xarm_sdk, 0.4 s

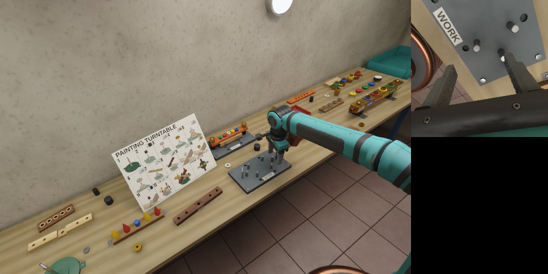R 455 466 96, 0 0 -100, 81 59 1, 68. Base. Camera -304 449 840, 70 33 -64, 35 -93 -11
arm.set_servo_cartesian([454.5, 465.6, 96.4, 179.7, 0.1, 126.4])
arm.set_gripper_position(526)
base.move(0.0, 0.0, 0.0)

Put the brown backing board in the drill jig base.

arm.set_servo_cartesian([527.1, 396.8, 128.2, 179.8, -0.1, 129.0])
